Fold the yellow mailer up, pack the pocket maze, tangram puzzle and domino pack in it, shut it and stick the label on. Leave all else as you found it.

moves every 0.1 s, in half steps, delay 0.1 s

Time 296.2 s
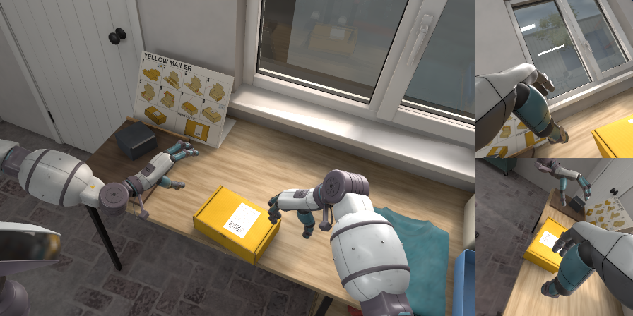C549 R548733386505600497417506556082t521507654i530610655m506610655e576689267 L468736439562562548466577445099t521502654i530382655m506382655e318686415

hold
hold
hold
hold
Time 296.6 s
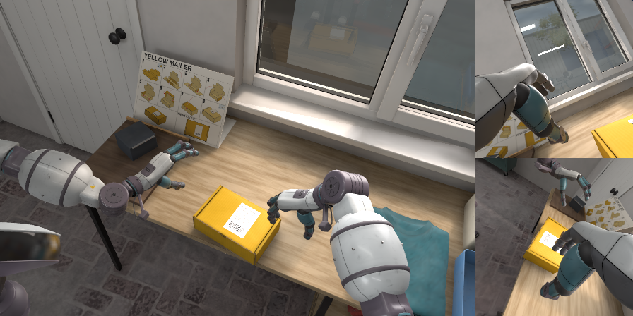C549 R548733386506600497417506556087t521505654i530612655m506612655e576688267 L468736439562562548466577445099t521502654i530382655m506382655e318686415

hold
hold
hold
hold
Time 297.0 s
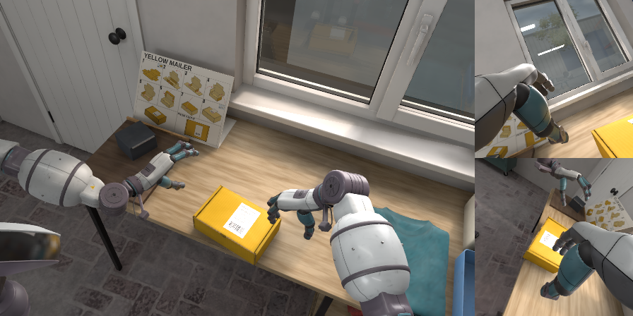C549 R548733386506600497417506556087t521505654i530612655m506612655e576689267 L468736439562562548466577445099t521502654i530382655m506382655e318686415

done
